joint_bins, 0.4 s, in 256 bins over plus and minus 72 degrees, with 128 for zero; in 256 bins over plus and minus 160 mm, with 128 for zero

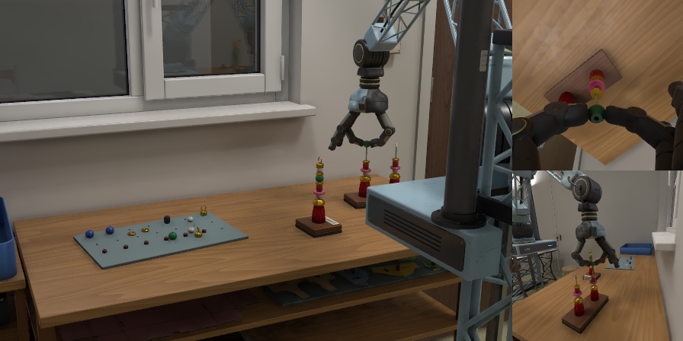R joints 23 39 15 93 -12 50 -46, 758 -155 184, 0 1 -100, 74 67 0, 16, tips 0 -22 157, 30 98 176, 0 17 160, -30 95 176. Torso joints 485. Base. Camera -875 940 629, 88 -39 -26, -41 -91 0

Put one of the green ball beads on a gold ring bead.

128 130 127 129 127 125 128 2 128 128 128 128 128 128 128 128 128 128 128 128 128 128 128 128
